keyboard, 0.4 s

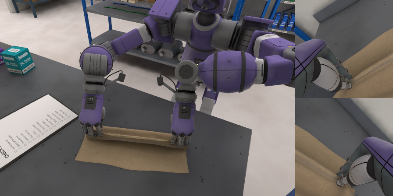R -148 514 419, 0 100 1, -11 1 -99, 0, tips 15 41 126, 21 52 126, 4 50 127, -13 47 121. L 103 513 388, 0 100 0, 11 -1 99, 0, tips 16 -38 125, 22 -51 126, 4 -47 125, -13 -47 122. Camera 564, 2 65 76, 100 -2 0

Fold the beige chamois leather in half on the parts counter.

R> a3 f18 s30 L> a4 f18 s30
